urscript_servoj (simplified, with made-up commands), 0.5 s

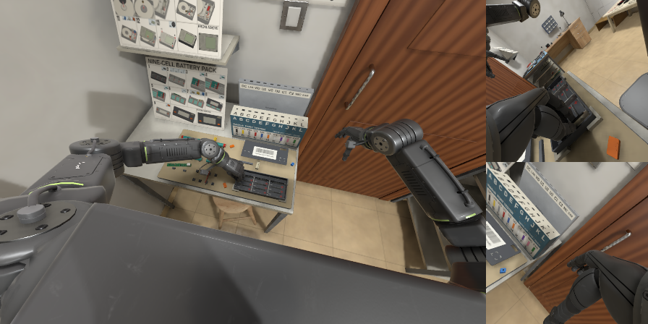R joints 28 52 -32 112 41 -71 30, 527 -263 215, 0 0 -100, 99 14 0, 81, tips 13 -10 103, 18 89 104, 3 89 105, -11 90 102, -24 88 86. L joints 48 46 -86 95 98 -40 -66, 396 100 50, 0 -8 -100, 9 99 -8, 0, tips 12 -34 104, 20 -45 105, 4 -44 105, -8 -35 47, -18 -35 43. Torso joints 842. Base. Head 12 60. Camera 119 14 695, 49 10 -87, 21 -98 0
right: servoj([0.4933, 0.9084, -0.5501, 1.9504, 0.7242, -1.2436, 0.5242])
right: rq_move(0)
right: set_thumb([0.013, -0.010, 0.103])
right: set_index([0.018, 0.089, 0.104])
right: set_middle([0.003, 0.089, 0.105])
right: set_ring([-0.011, 0.090, 0.102])
right: set_little([-0.024, 0.088, 0.086])
left: servoj([0.8386, 0.8024, -1.5066, 1.6637, 1.7050, -0.7064, -1.1433])
left: rq_move(255)
left: set_thumb([0.012, -0.034, 0.104])
left: set_index([0.020, -0.045, 0.105])
left: set_middle([0.004, -0.044, 0.105])
left: set_ring([-0.008, -0.035, 0.047])
left: set_little([-0.018, -0.035, 0.043])
set_torso([0.842])
set_base([0.000, 0.000, 0.0000])
set_head([0.2106, 1.0461])

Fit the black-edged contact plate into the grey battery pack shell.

left: servoj([0.8250, 0.7982, -1.4976, 1.6458, 1.7351, -0.7067, -1.1913])
left: set_thumb([0.013, -0.044, 0.100])
left: set_index([0.018, -0.039, 0.103])
left: set_middle([0.004, -0.038, 0.103])
left: set_ring([-0.008, -0.035, 0.048])
